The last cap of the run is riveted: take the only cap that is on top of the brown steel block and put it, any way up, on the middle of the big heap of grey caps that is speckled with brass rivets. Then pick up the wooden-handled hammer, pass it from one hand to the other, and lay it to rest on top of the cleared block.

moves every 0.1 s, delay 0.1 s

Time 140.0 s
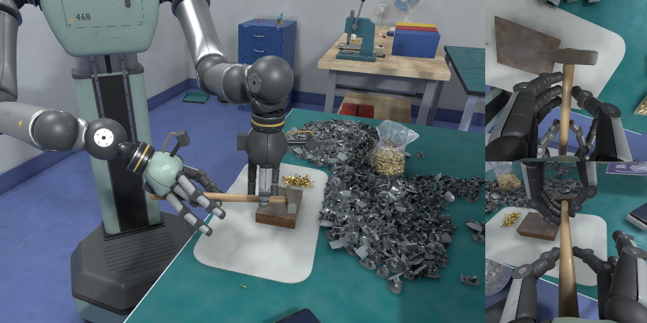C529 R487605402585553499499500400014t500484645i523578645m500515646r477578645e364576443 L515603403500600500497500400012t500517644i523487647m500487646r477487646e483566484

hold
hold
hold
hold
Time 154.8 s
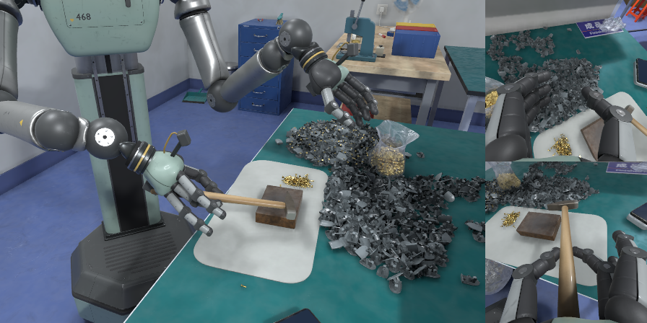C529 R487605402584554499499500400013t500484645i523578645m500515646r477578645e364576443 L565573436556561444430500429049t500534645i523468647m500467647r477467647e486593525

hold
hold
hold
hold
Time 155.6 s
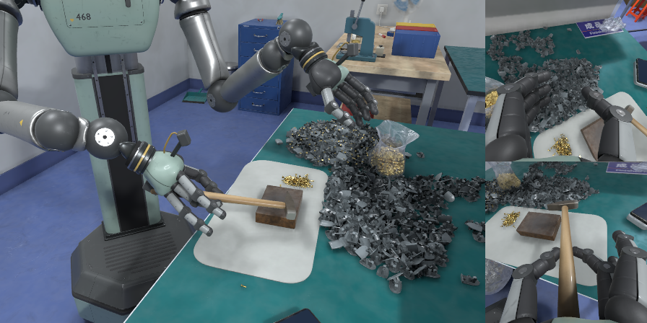C529 R487605402584554499499500400013t500484645i523578645m500515646r477578645e364576443 L565573436556561444430500429049t500534645i523468647m500467647r477467647e486593525

hold
hold
hold
hold
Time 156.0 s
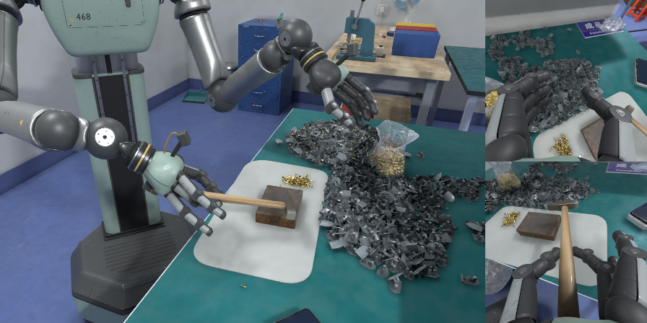C529 R487605402584554499499500400013t500484645i523578645m500515646r477578645e364576443 L565573436556561444430500429049t500534645i523468647m500467647r477467647e486593525

R501500508499500497500
R503501516498500496500
R505503524498500495500
R507504527498500495500
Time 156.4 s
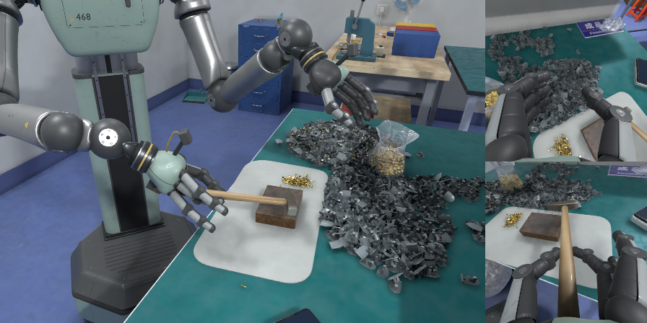C529 R489605406586551498499498400013t500484645i523578645m500515646r477578645e363578445 L565573436556561444430500429049t500534645i523468647m500467647r477467647e486593525

R508508529498500495500
R507509527498500495500
R506511524
R505511520
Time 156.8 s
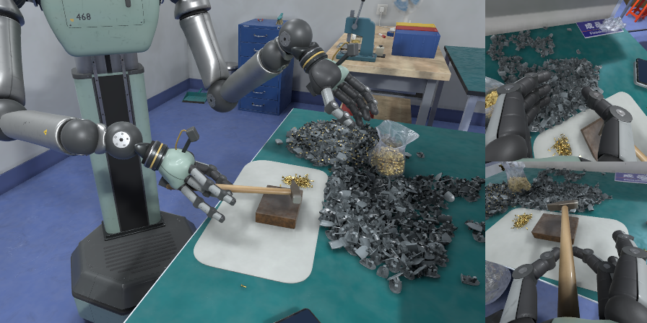C529 R492610418589546497498496400013t500484645i523578645m500515646r477578645e361585453 L565573436556561444430500429049t500534645i523468647m500467647r477467647e486593525

R503509515
R501506510
R500503505
R499500502
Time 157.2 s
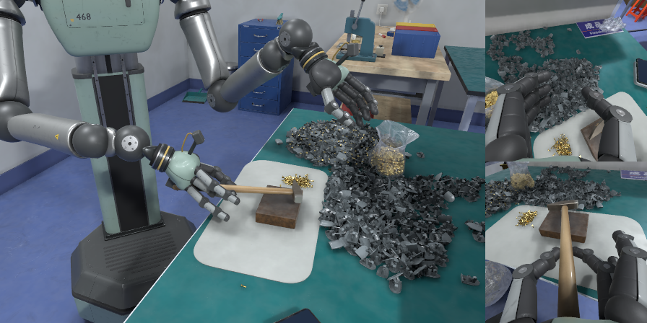C529 R494614423589546497498496400013t500484645i523578645m500515646r477578645e362588458 L565573436556561444430500429049t500534645i523468647m500467647r477467647e486593524

hold
hold
hold
hold
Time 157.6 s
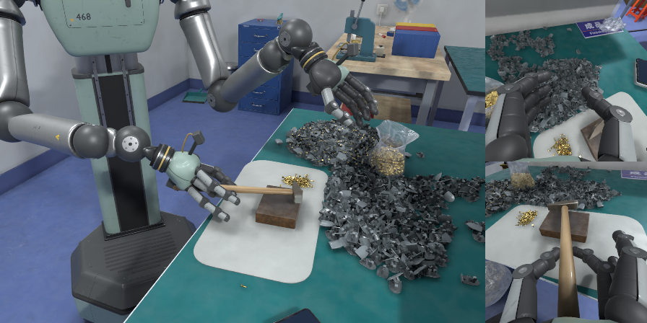C529 R494614423589546497498496400013t500484645i523578645m500515646r477578645e362588458 L565573436556561444430500429049t500534645i523468647m500467647r477467647e486593524

hold
R498498500
hold
hold
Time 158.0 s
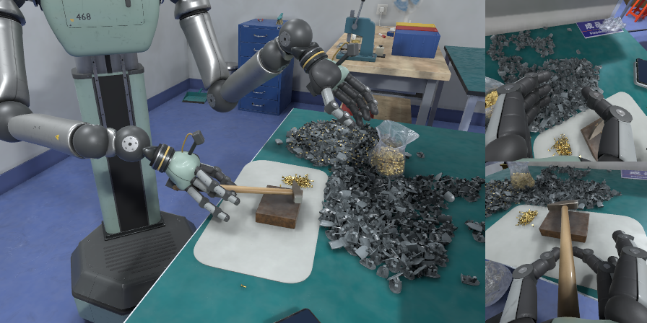C529 R494614423589546497498496400013t500484645i523578645m500515646r477578645e362588458 L565573436556561444430500429049t500534645i523468647m500467647r477467647e486593524

hold
hold
hold
hold
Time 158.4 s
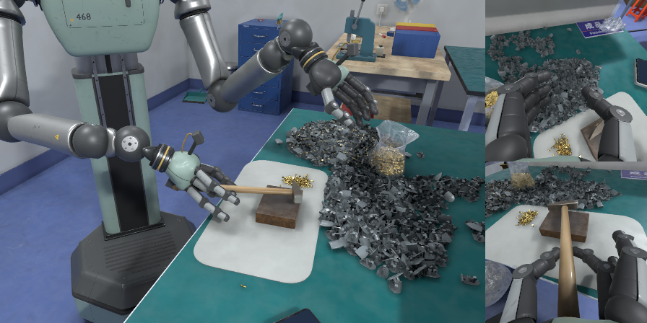C529 R494614423589546497498496400013t500484645i523578645m500515646r477578645e361588458 L565573436556561444430500429049t500534645i523468647m500467647r477467647e486593524

hold
hold
hold
hold
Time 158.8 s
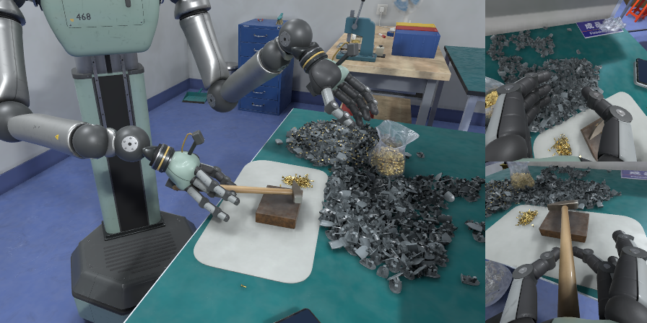C529 R494614423589546497498496400013t500484645i523578645m500515646r477578645e361588458 L565573436556561444430500429049t500534645i523468647m500467647r477467647e486593524

hold
hold
hold
hold
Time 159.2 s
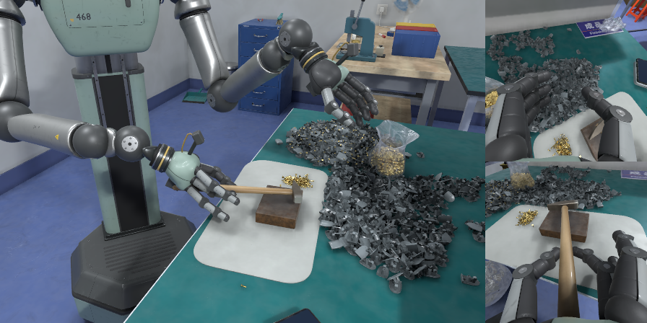C529 R494614423589546497498496400013t500484645i523578645m500515646r477578645e361588458 L565573436556561444430500429049t500534645i523468647m500467647r477467647e486593524

hold
hold
hold
hold
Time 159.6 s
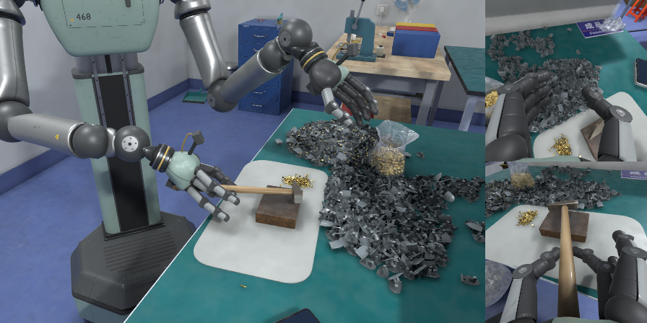C529 R494614423589546497498496400013t500484645i523578645m500515646r477578645e361588458 L565573436556561444430500429049t500534645i523468647m500467647r477467647e486593524

hold
hold
hold
hold
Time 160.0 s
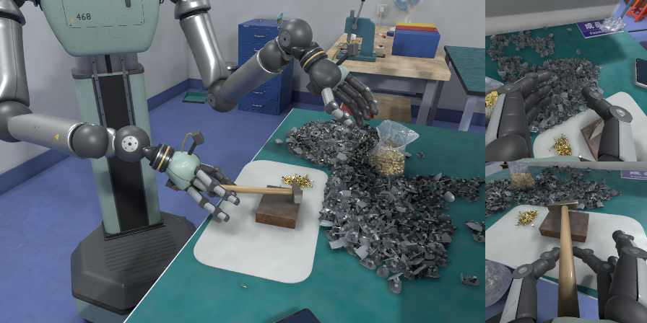C529 R494614423589546497498496400013t500484645i523578645m500515646r477578645e361588458 L565573436556561444430500429049t500534645i523468647m500467647r477467647e486593524

hold
hold
hold
hold
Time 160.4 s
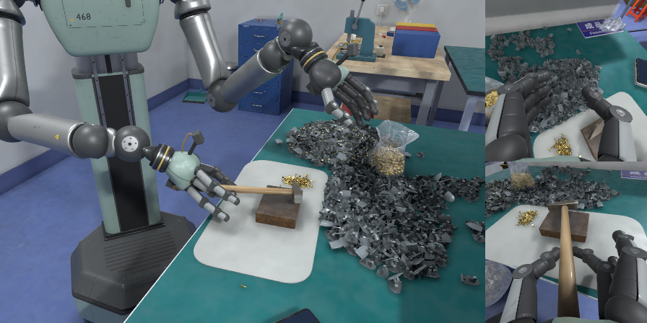C529 R494614423589546497498496400013t500484645i523578645m500515646r477578645e361588458 L565573436556561444430500429049t500534645i523468647m500467647r477467647e486593524

hold
hold
hold
hold
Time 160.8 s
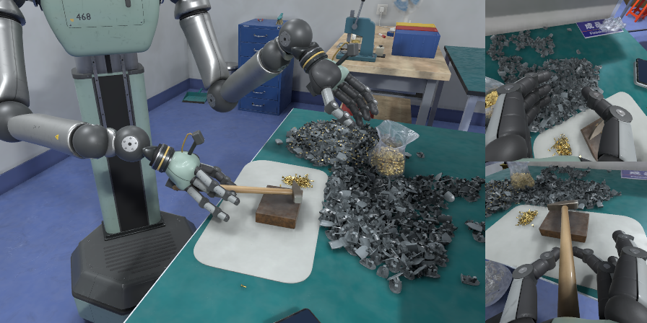C529 R494614423589546497498496400013t500484645i523578645m500515646r477578645e361588458 L565573436556561444430500429049t500534645i523468647m500467647r477467647e486593524

hold
hold
hold
hold
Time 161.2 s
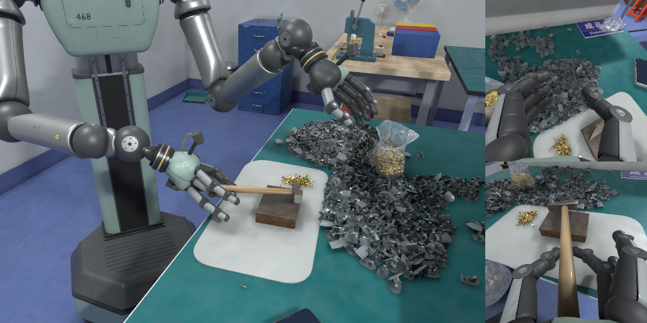C529 R494614423589546497498496400013t500484645i523578645m500515646r477578645e361588458 L565573436556561444430500429049t500534645i523468647m500467647r477467647e486593524

hold
hold
hold
hold
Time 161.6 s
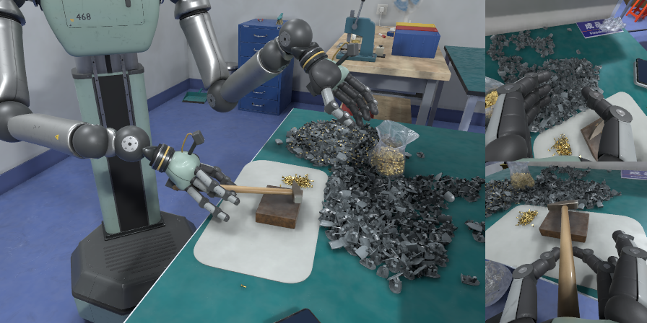C529 R494614423589546497498496400013t500484645i523578645m500515646r477578645e361588458 L565573436556561444430500429049t500534645i523468647m500467647r477467647e486593524

hold
hold
hold
hold
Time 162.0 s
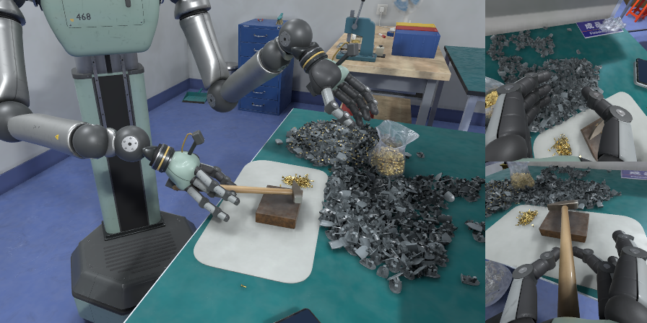C529 R494614423589546497498496400013t500484645i523578645m500515646r477578645e361588458 L565573436556561444430500429049t500534645i523468647m500467647r477467647e486593524

hold
hold
hold
R499499501
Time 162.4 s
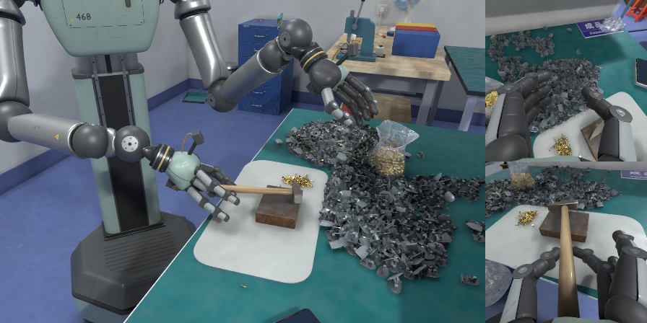C529 R494614423589546497498496400013t500484645i523578645m500515646r477578645e361588458 L565573436556561444430500429049t500534645i523468647m500467647r477467647e486593524

R499501501
R499504501
R499504500
R499504500
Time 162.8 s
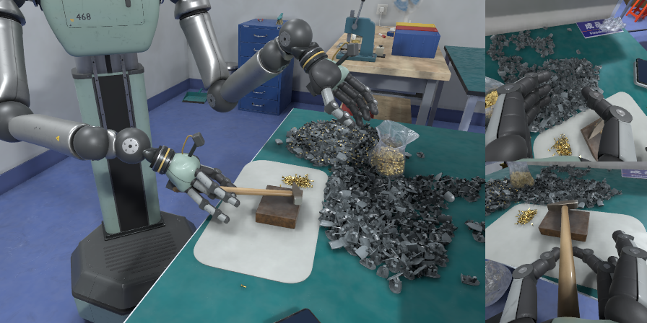C529 R494615423589546497498496400013t500484645i523578645m500515646r477578645e362588458 L565573436556561444430500429049t500534645i523468647m500467647r477467647e486593524

R499504501
R498504501
R498504501
R498505501t500519491m500470483
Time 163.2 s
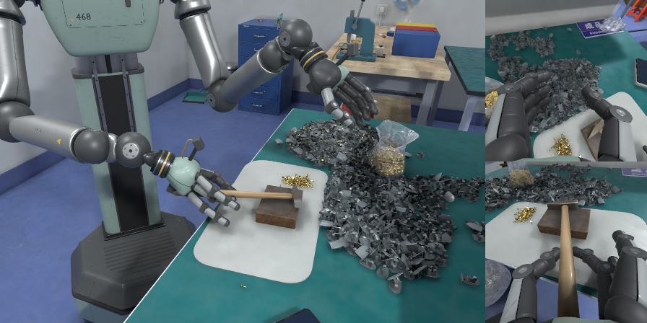C529 R494617423589546497498496400013t500484645i523578645m500515646r477578645e362589459 L565573436556561444430500429049t500534645i523468647m500467647r477467647e486593524

R499505501t500520490m500468482e500498497
R499505501
R499504500
R499505500
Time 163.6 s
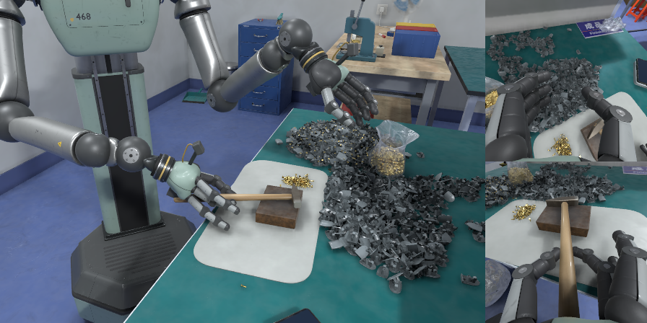C529 R494620423589546497498496400013t500484644i523578645m500515646r477578645e361589459 L565573436556561444430500429049t500534645i523468647m500467647r477467647e486593525

R498505501
R498504501t500518492i500499500m500470484r500499500
R499499500t500515493m500482490
Rt500516493m500481490
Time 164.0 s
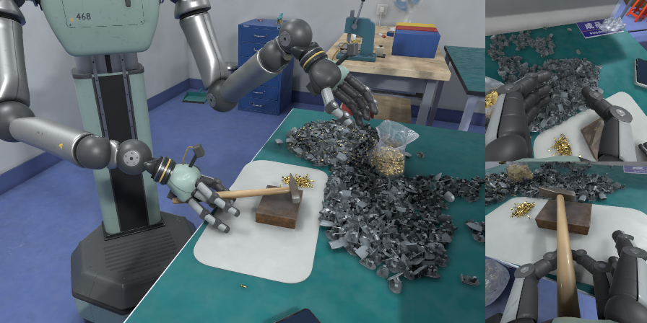C529 R494622423589546496499495400000t500491642i523577645m500503641r477579644e361589459 L565573436556561444430500429049t500534645i523468647m500467647r477467647e486593525

R499498500
Rm500480488
Rt500516492m500479488
hold
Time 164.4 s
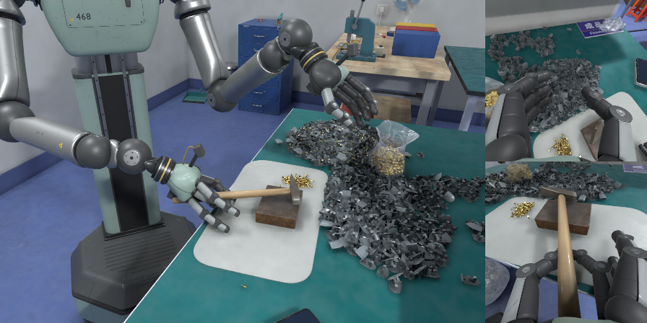C529 R494621423589546497499495400000t500492642i523577645m500504642r477578645e361589459 L565573436556561444430500429049t500534645i523468647m500467647r477467647e486593525

hold
Rm500478487
hold
hold
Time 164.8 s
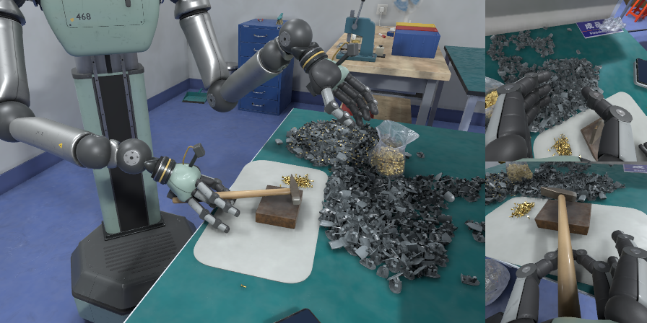C529 R494621423589546497499495400000t500492643i523577645m500504642r477578645e361589459 L565573436556561444430500429049t500534645i523468647m500467647r477467647e486593525

Rt500517491
hold
hold
hold
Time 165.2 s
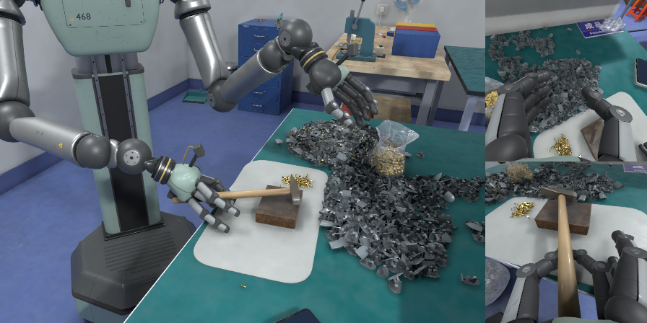C529 R494621423589546497499495400000t500492643i523577645m500504642r477578645e362589459 L565573436556561444430500429049t500534645i523468647m500467647r477467647e486593525

hold
hold
hold
hold
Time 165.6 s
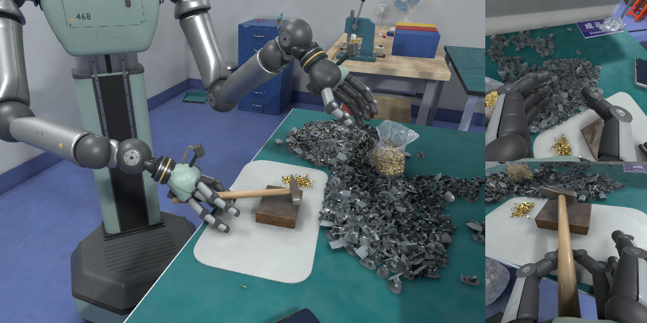C529 R494621423589546497499496400000t500492643i523577645m500504642r477578645e362589459 L565573436556561444430500429049t500534645i523468647m500467647r477467647e486593525

hold
hold
hold
hold
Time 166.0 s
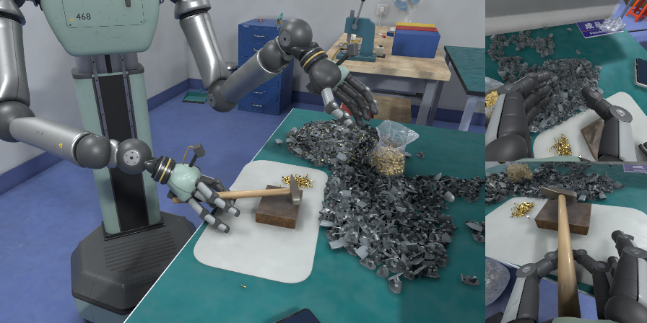C529 R494621423589546497499496400000t500492643i523577645m500504642r477578645e362589459 L565573436556561444430500429049t500534645i523468647m500467647r477467647e486593525

hold
hold
hold
hold
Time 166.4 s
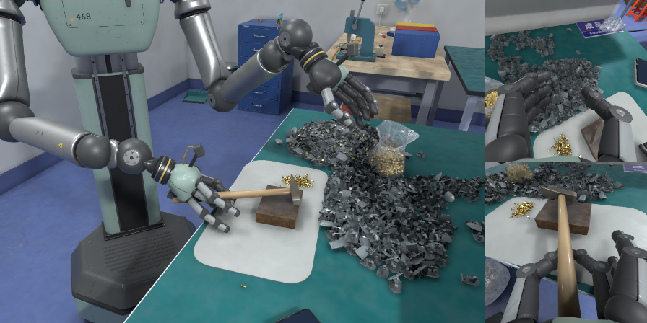C529 R494621423589546497499496400000t500492643i523577645m500504642r477578645e362589459 L565573436556561444430500429049t500534645i523468647m500467647r477467647e486593525

hold
hold
hold
hold
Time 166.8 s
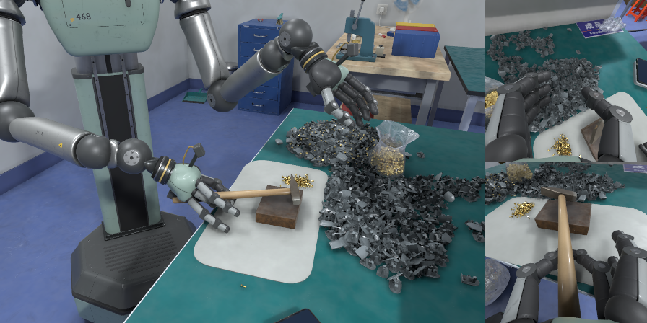C529 R494621423589546497499496400000t500492643i523577645m500504642r477578645e362589459 L565573436556561444430500429049t500534645i523468647m500467647r477467647e486593525

hold
hold
hold
hold
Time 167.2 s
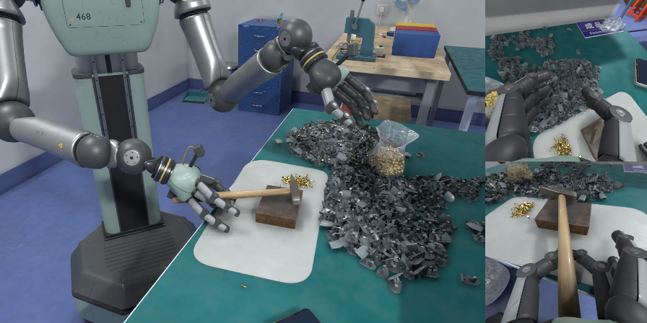C529 R494621423589546497499496400000t500492643i523577645m500504642r477578645e362589459 L565573436556561444430500429049t500534645i523468647m500467647r477467647e486593525

hold
hold
hold
hold
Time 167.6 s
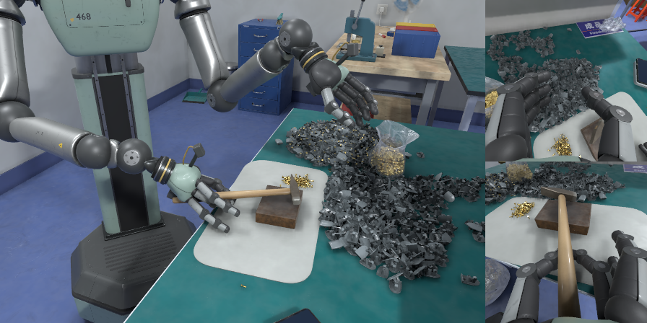C529 R494621423589546497499496400000t500492643i523577645m500504642r477578645e362589459 L565573436556561444430500429049t500534645i523468647m500467647r477467647e486593525

hold
R499499501500500501500
R499499501499500502500
R499498501499500503500
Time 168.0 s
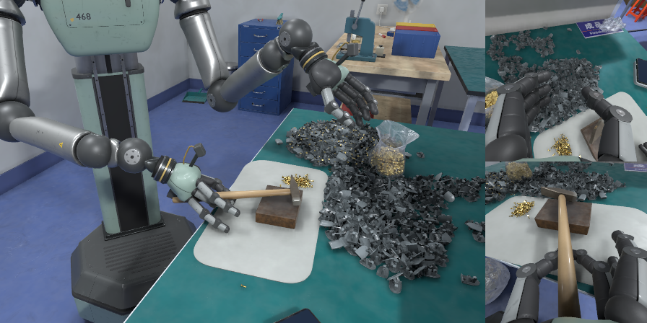C529 R494621423588548496499495400000t500492643i523577645m500504642r477578645e362588459 L565573436556561444430500429049t500534645i523468647m500467647r477467647e486593525

R499498500499500504500
R499498500499500504500
R499498500500500503500
R499498501500500503500t500514493m500481490
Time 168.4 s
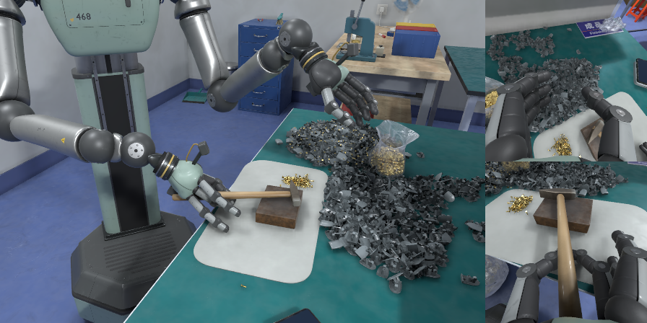C529 R494622423585553496499493400000t500492643i523577645m500504642r477577645e363587457 L565573436556561444430500429049t500534645i523468647m500467647r477467647e486593525

R499498500499500503500t500512494m500484491
R499498501499500503500t500495502i500526484m500505504r500525484
R499499501m500502504
R499499501500500501500
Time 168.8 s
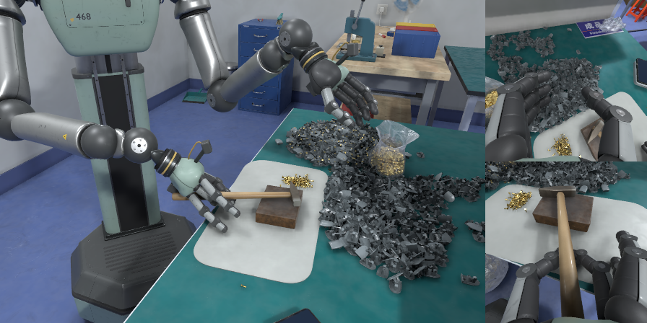C529 R494621423582557495500492400000t500490644i523590639m500505644r477589639e364586456 L565573436556561444430500429049t500534645i523468647m500467647r477467647e486593525

Rm500498501
Rt500506498i500501499m500492496r500501500
Rt500511496i500495504m500486492r500496503
Ri500493506m500488493r500494505
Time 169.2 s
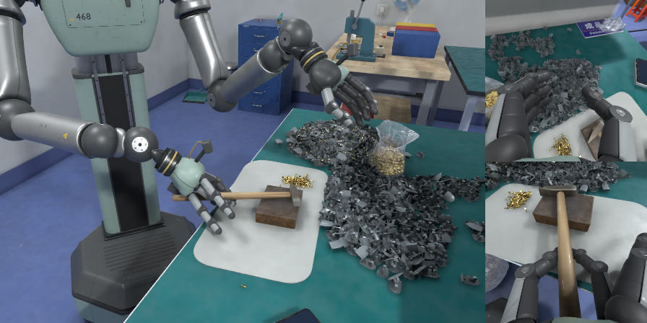C529 R494621423582558495500492400000t500489644i523602630m500504645r477602629e365586456 L565573436556561444430500429049t500534645i523468647m500467647r477467647e486593525

Ri500494505m500489494r500494505
Ri500494505r500494505
Ri500494505r500493505
Ri500494504r500493505
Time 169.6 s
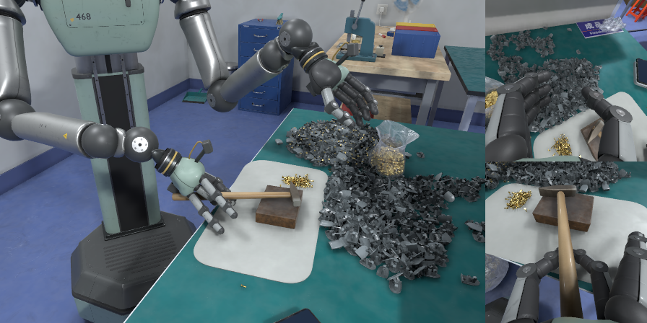C529 R494621423582558495500492400000t500491644i523594636m500503645r477595636e365586456 L565573436556561444430500429049t500534645i523468647m500467647r477467647e486593525

Rr500493504
Ri500496502r500493504
Ri500495503r500493504
Ri500494503r500493504
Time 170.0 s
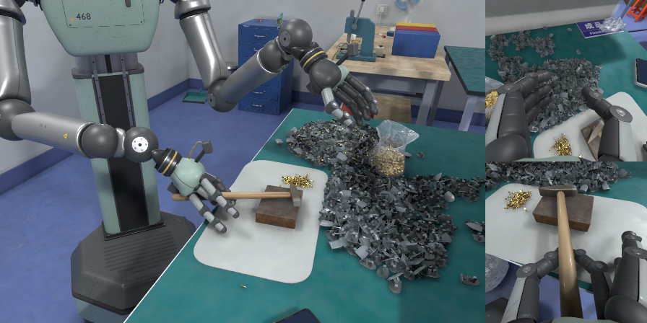C529 R494621423582558495500492400000t500491644i523588640m500503645r477586641e365586456 L565573436556561444430500429049t500534645i523468647m500467647r477467647e486593525

Ri500494503r500494503
hold
Ri500496502r500497501
Ri500496502r500498501
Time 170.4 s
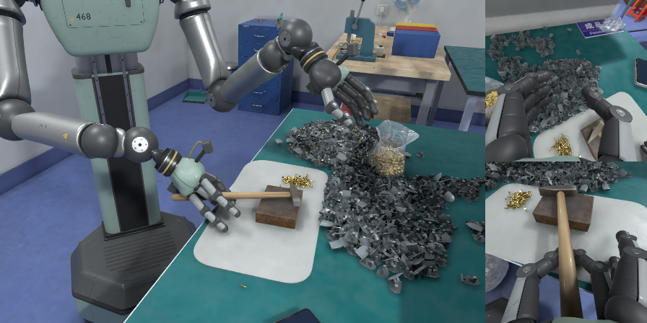C529 R494621423582558495500492400000t500491644i523582643m500503645r477580644e365586456 L565573436556561444430500429049t500534645i523468647m500467647r477467647e486593525

hold
Ri500497501
hold
hold
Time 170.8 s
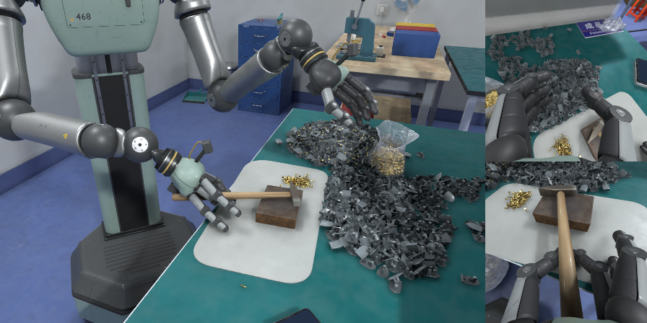C529 R494621423582558495500492400000t500491644i523578645m500503645r477578645e365586456 L565573436556561444430500429049t500534645i523468647m500467647r477467647e486593525

hold
hold
hold
hold
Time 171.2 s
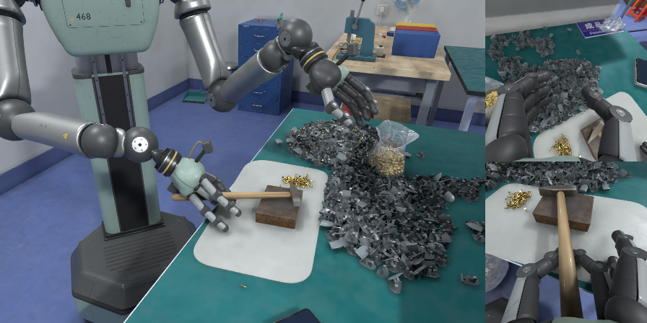C529 R494621423582558495500492400000t500491644i523577645m500503645r477578645e365586456 L565573436556561444430500429049t500534645i523468647m500467647r477467647e486593525

hold
hold
hold
hold
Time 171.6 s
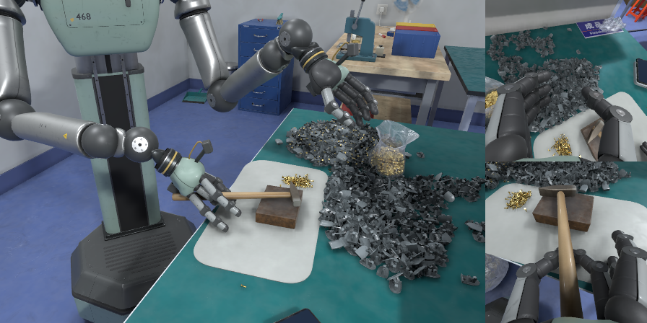C529 R494621423582558495500492400000t500491644i523577645m500503645r477578645e365586456 L565573436556561444430500429049t500534645i523468647m500467647r477467647e486593525

hold
hold
hold
hold
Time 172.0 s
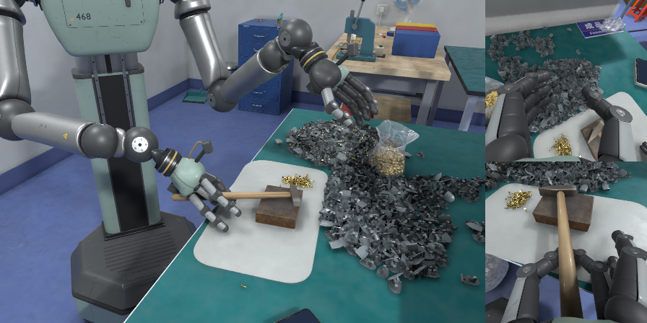C529 R494621423582558495500492400000t500491644i523577645m500503645r477578645e365586456 L565573436556561444430500429049t500534645i523468647m500467647r477467647e486593525

hold
hold
hold
hold
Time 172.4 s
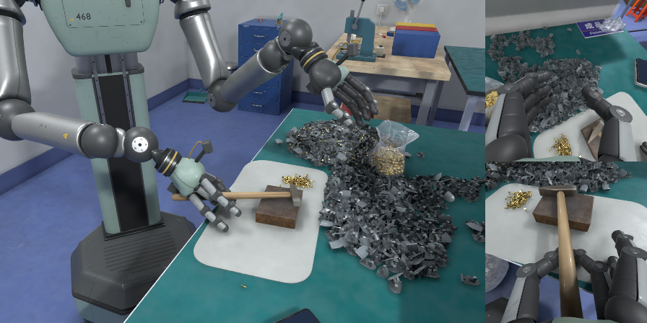C529 R494621423582558495500492400000t500491644i523577645m500503645r477578645e365586456 L565573436556561444430500429049t500534645i523468647m500467647r477467647e486593525

hold
hold
hold
Rt500502499i500504498m500496497r500503498
